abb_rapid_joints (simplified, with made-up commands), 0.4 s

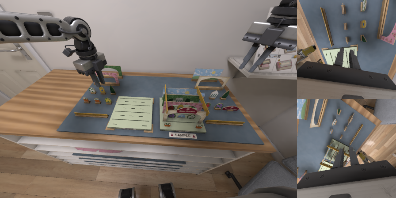R joints 137 67 -119 97 -71 104 -96, 402 -380 1133, 0 0 -100, -84 -54 0, 18. L joints 113 31 -117 80 -68 80 -77, 518 180 1020, 0 0 -100, 87 -49 0, 18. Torso joints 426. Base. Head -6 46. Camera 120 -8 1300, 69 -7 -72, -10 -100 0
T_ROB_R: MoveAbsJ [137.2,67.4,-118.7,96.7,-71.2,103.5,-95.9], v10, fine, tool0;
T_ROB_R: g_MoveTo 18.0;
T_ROB_L: MoveAbsJ [112.7,31.0,-116.9,80.3,-68.0,79.7,-76.8], v10, fine, tool0;
T_ROB_L: g_MoveTo 17.6;
Set_torso [425.9];
Set_base [0.0,0.0,0.0];
Set_head [-5.6,45.9];

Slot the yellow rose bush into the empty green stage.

T_ROB_R: MoveAbsJ [131.3,70.2,-121.4,96.5,-76.6,96.5,-82.8], v200, fine, tool0;
T_ROB_L: MoveAbsJ [108.1,30.2,-119.8,80.8,-70.6,72.9,-59.6], v150, fine, tool0;
